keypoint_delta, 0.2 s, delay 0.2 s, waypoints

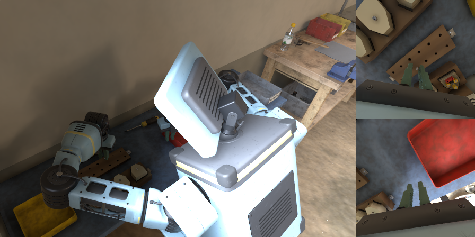R 24 875 805, 0 100 -1, 92 0 40, 15. L -262 893 694, 0 100 -1, -98 1 19, 17. Base. Camera 973, 5 68 73, 100 -7 0

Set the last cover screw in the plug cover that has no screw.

R500500500500500500500500500 L495524529500500487500500515 B500500500
